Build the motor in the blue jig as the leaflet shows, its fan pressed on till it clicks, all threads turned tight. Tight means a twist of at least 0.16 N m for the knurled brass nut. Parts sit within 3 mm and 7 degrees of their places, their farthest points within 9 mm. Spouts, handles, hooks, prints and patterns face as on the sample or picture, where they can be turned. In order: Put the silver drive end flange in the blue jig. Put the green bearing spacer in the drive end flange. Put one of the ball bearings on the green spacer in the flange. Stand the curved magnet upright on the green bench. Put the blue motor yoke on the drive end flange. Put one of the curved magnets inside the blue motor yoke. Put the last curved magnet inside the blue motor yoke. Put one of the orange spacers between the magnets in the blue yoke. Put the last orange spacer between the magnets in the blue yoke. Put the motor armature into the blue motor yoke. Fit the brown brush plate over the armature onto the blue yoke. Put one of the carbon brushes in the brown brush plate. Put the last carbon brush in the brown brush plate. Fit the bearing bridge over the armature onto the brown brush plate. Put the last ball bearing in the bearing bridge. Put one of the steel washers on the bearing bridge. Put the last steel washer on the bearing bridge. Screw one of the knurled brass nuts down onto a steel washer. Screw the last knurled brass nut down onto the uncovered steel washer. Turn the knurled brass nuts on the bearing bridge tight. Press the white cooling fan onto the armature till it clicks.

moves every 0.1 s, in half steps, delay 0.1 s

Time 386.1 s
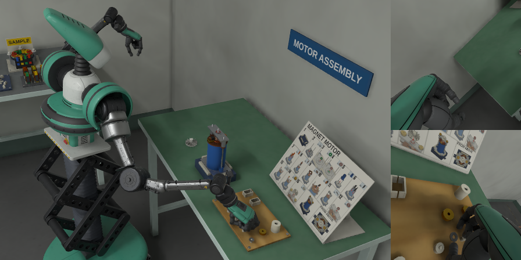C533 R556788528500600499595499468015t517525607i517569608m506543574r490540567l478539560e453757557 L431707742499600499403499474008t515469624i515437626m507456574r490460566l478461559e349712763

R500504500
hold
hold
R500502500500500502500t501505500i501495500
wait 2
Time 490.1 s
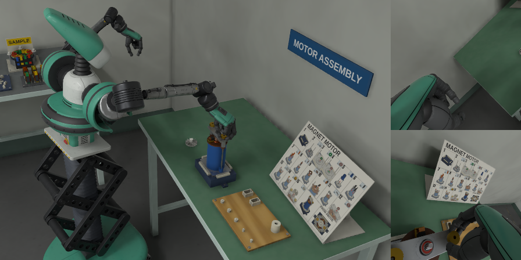C533 R539731599500600499591500458017t516529624i524561626m507562626r490541558l479540553e453665554 L432707742499600499403499474008t515469624i515437626m507456574r490460566l478461559e349712763

R499502494496620501500t498515496m499489496r499501498l500501499e580496576
R497502494496620501500
R498500492498620500500
R498500492498620500500
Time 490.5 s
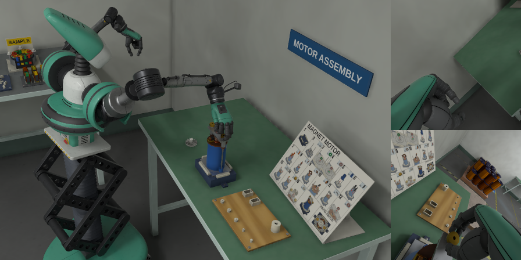C533 R539731599501600499526499404017t516528624i523560625m506560626r490542556l478541552e469662570 L432707742499600499403499474008t515469624i515437626m507456574r490460566l478461559e349712763

R497500494496618501500t499518495i499494498m500492497r500501499l500501499e547510574
R499500494498618500500
R499498494498608500500
R499498494498566502500
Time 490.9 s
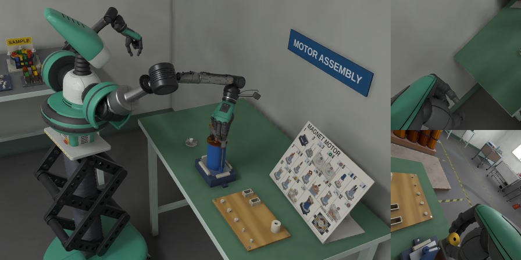C533 R539731600501600498444499417017t513527625i523558625m507560626r490543556l478542551e480665584 L432707742499600499403499474008t515469624i515437626m507456574r490460566l478461559e349712763

R501498494500524502500t504518495i499496498m499491495
R499498496
Rt506519495m499490495
Rt504513497i500497499m500493497
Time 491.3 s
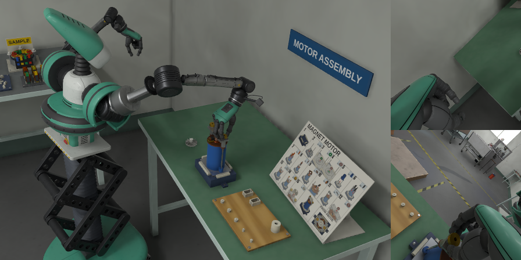C533 R539731600500600499422499437017t512527624i523558625m506561626r490543555l478542551e482667587 L431707742499600499403499474008t515469624i515437626m507456574r490460566l478461559e349712763

Rt500504499i500499499m500498499
Rt498499500i499500500m500501500
Rt498499500i500501500m500502500
Rt499499500i500502500m500502500
